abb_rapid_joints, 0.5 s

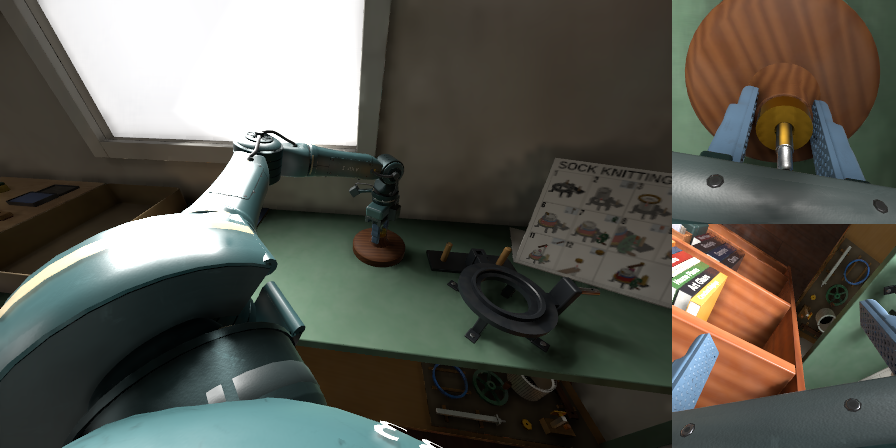R joints -24 139 53 89 -45 104 -143, 400 -257 405, 0 0 -100, 0 100 0, 110. L joints 98 60 -110 82 -84 76 126, 508 404 54, 2 0 -100, 96 27 2, 40. Torso joints 335. Base. Head 52 36. Camera 85 69 478, 49 64 -59, 79 -61 0
T_ROB_R: MoveAbsJ [-24.2,139.0,52.7,89.1,-45.2,103.8,-142.6], vmax, fine, tool0;
T_ROB_R: g_MoveTo 110.0;
T_ROB_L: MoveAbsJ [98.0,59.8,-110.3,81.6,-84.2,76.2,126.1], vmax, fine, tool0;
T_ROB_L: g_MoveTo 39.8;
Set_torso [334.9];
Set_base [0.0,0.0,0.0];
Set_head [52.2,36.1];

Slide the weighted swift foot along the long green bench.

T_ROB_R: MoveAbsJ [-23.9,138.8,52.7,89.3,-45.1,103.9,-142.5], vmax, fine, tool0;
T_ROB_L: MoveAbsJ [101.8,70.0,-113.4,99.9,-87.9,76.8,134.3], vmax, fine, tool0;
T_ROB_L: g_MoveTo 29.8;
Set_base [-0.1,0.0,0.0];
